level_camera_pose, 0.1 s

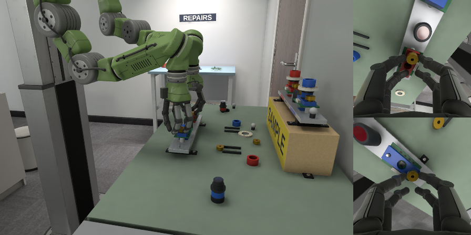R -4 282 719, -1 100 -1, 49 0 -87, 22, tips 18 -18 147, 18 20 147, -18 13 146, -18 -14 146. L 48 282 908, -1 99 13, -99 0 -11, 22, tips 19 19 147, 18 -19 147, -18 -14 145, -18 14 145. Base. Camera 366, -1 33 95, 100 2 0
R499571430499600499549500413022t500500500i500500500m500500500r500500500 L512571477499599513401500489022t500500500i500500500m500500500r500500500 B500500500

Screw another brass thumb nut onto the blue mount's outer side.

R499571430499600499549500413025t500498500i500501500m500504500r500496500 L512570477499599513401500488026t500502500i500498500m500496500r500504500
